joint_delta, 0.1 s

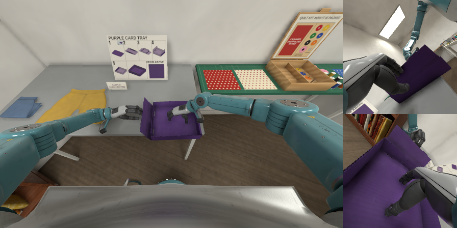R joints 68 25 -96 74 95 -35 -39, 485 -41 16, 1 2 -100, 22 98 2, 87, tips 15 -4 125, 21 97 126, 4 99 125. L joints 54 37 -88 44 5 77 49, 479 180 75, 13 -80 -59, -9 59 -81, 36, tips 15 -21 125, 21 -72 125, 4 -72 126. Torso joints 355. Base. Head 0 55. Camera 122 0 600, 57 0 -82, 0 -100 0

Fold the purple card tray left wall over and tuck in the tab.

R489495503485508501481485t498507501i500499500m500504501 L503473502472499521505501t500500500i500499500m499499500 B500500500
